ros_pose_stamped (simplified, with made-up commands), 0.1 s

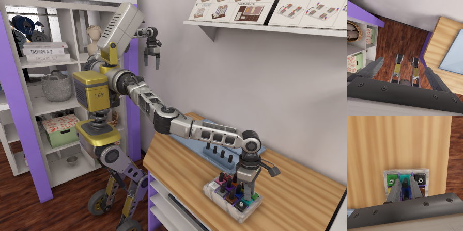R 131 -803 76, 3 -20 -98, -99 -13 0, 24. L 391 101 334, 0 0 -100, 0 -100 0, 110. Base. Camera -452 -981 628, 64 64 -43, 72 -69 5
right_pose: {position: {x: 0.1305, y: -0.8029, z: 0.0756}, orientation: {x: 0.749, y: -0.655, z: 0.077, w: 0.067}}
right_gripper: {position: 0.0239}
left_pose: {position: {x: 0.3907, y: 0.1006, z: 0.3344}, orientation: {x: 1.000, y: 0.000, z: 0.000, w: 0.000}}
left_gripper: {position: 0.1100}
base: {forward: 0.0000, left: 0.0000, turn_left: 0.000}

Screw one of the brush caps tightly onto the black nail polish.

right_pose: {position: {x: 0.1306, y: -0.8019, z: 0.1023}, orientation: {x: 0.749, y: -0.655, z: 0.076, w: 0.065}}
left_pose: {position: {x: 0.3907, y: 0.1007, z: 0.3345}, orientation: {x: 1.000, y: 0.000, z: 0.000, w: 0.000}}
base: {forward: -0.0002, left: 0.0000, turn_left: 0.000}
